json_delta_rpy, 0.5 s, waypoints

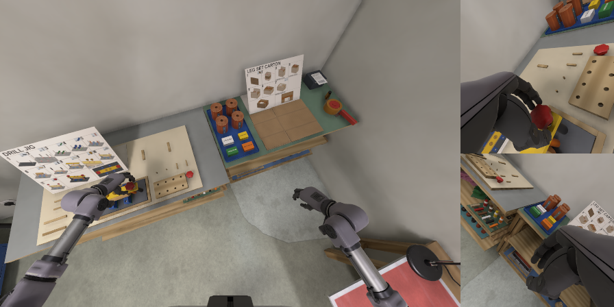R 310 -319 187, 0 0 -100, 82 57 0, 22, tips 15 29 124, 22 66 126, 5 65 125, -11 40 66, -27 38 60. L 388 510 154, -1 0 -100, -98 19 1, 45, tips 15 -17 124, 23 -77 126, 5 -77 125, -11 -40 66, -27 -38 59. Base. Head 0 66. Camera 220 0 928, 41 0 -91, 0 -100 0

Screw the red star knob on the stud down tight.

{"right": {"position": {"x": 0.2, "y": 0.0, "z": 0.1}, "grip": 0.22, "thumb": {"thumb_x": 0.1, "thumb_y": 0.8, "thumb_z": 0.0}, "index": {"index_x": 0.5, "index_y": 0.8, "index_z": -0.2}, "middle": {"middle_x": 0.0, "middle_y": 0.0, "middle_z": -0.1}, "ring": {"ring_x": -0.1, "ring_y": 0.0, "ring_z": -0.3}, "little": {"little_x": -0.2, "little_y": -0.2, "little_z": -0.6}}, "left": {"position": {"x": 1.9, "y": 0.5, "z": 0.6}, "rotation": {"roll": 0.0, "pitch": -0.5, "yaw": 56.8}, "thumb": {"thumb_x": 0.2, "thumb_y": -0.5, "thumb_z": 0.0}, "index": {"index_x": 0.5, "index_y": -0.2, "index_z": 0.0}, "middle": {"middle_x": 0.0, "middle_y": 0.3, "middle_z": -0.3}, "ring": {"ring_x": -0.2, "ring_y": -0.2, "ring_z": -0.1}, "little": {"little_x": -0.4, "little_y": -0.5, "little_z": -0.1}}, "base": {"forward": 0.1, "left": 0.1, "turn_left": 0.0}}
